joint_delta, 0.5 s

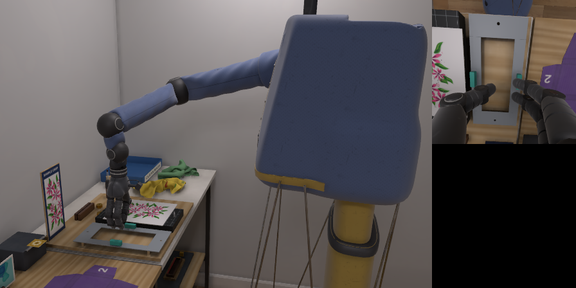R joints 75 14 -96 96 -82 -16 76, 670 80 113, 1 0 -100, -11 99 -1, 32, tips 0 -28 177, 15 26 178, -15 27 178. Torso joints 904. Base. Camera -33 1207 778, 28 -92 -27, -95 -30 2

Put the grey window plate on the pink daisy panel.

R546436415470568545537499t500500500i500500500m500500500 B500500500
